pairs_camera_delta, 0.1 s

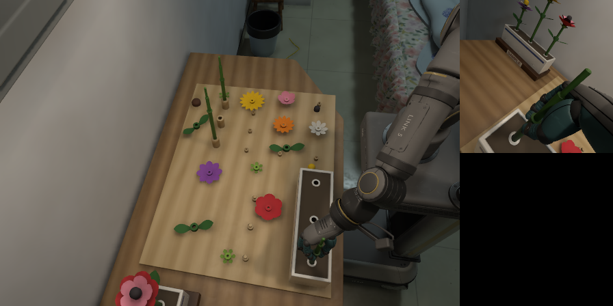R 185 219 700, 10 72 68, -99 11 3, 6, tips 13 27 104, 18 46 105, 3 47 106. Base. Camera 878, -7 -53 -85

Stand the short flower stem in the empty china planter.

position x=+1 y=+3 z=+5 grip=-4 thumb thumb_x=+0 thumb_y=+2 thumb_z=+0 index index_x=+0 index_y=-1 index_z=+0 middle middle_x=+0 middle_y=-2 middle_z=+0 | base forward=+0 left=+0 turn_left=+0.0
